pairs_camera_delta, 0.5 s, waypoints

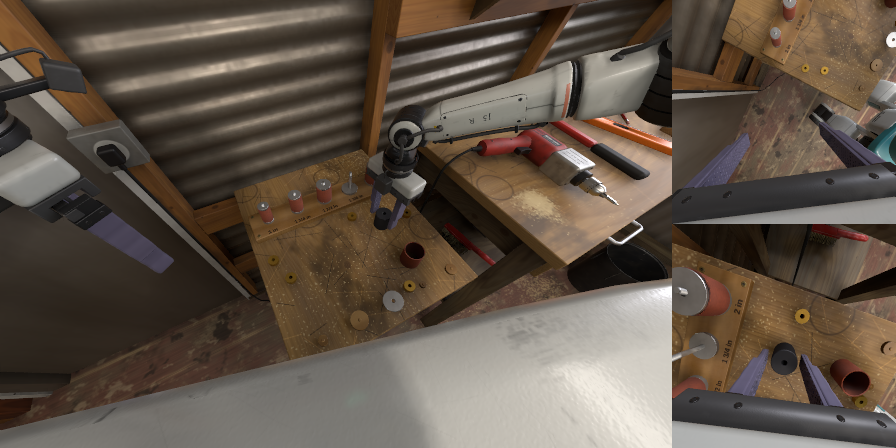R 129 -22 611, 0 58 82, 60 65 -46, 58. L -307 27 332, 0 58 82, 88 39 -27, 128. Base. Head -12 55. Camera 1276, 0 -57 -82

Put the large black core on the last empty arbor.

R: position x=+0 y=+1 z=+0 grip=-25 | L: position x=+1 y=+0 z=+0 rotation rx=+0.1 ry=-0.2 rz=+0.2 | base forward=-1 left=+0 turn_left=+0.0 | head pan=-0.1 tilt=+0.0
